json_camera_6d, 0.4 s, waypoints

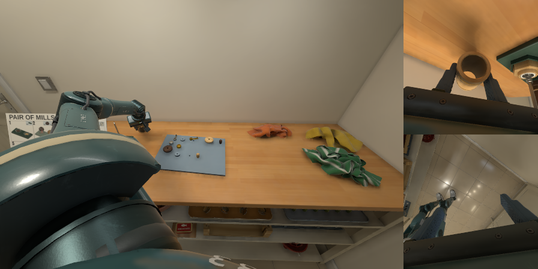R 636 292 -79, 0 80 60, 68 44 -58, 110. L -355 -45 868, -25 37 89, -89 28 -37, 50. Base. Head 47 37. Camera 1439, 0 -80 -60
{"right": {"position": [0.636, 0.292, -0.079], "rotation": [0.730, -0.411, 0.546, 0.683, 0.439, -0.584], "gripper": 0.110}, "left": {"position": [-0.355, -0.045, 0.868], "rotation": [0.383, 0.885, -0.264, -0.889, 0.276, -0.366], "gripper": 0.050}, "base": [0.000, 0.000, 0.000], "head": [0.819, 0.645]}

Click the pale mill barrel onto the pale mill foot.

{"right": {"position": [0.636, 0.292, -0.079], "rotation": [0.730, -0.411, 0.546, 0.683, 0.439, -0.584], "gripper": 0.110}, "left": {"position": [-0.281, -0.037, 0.836], "rotation": [0.662, 0.596, -0.455, -0.737, 0.404, -0.542], "gripper": 0.040}, "base": [0.000, 0.000, 0.000], "head": [0.817, 0.645]}
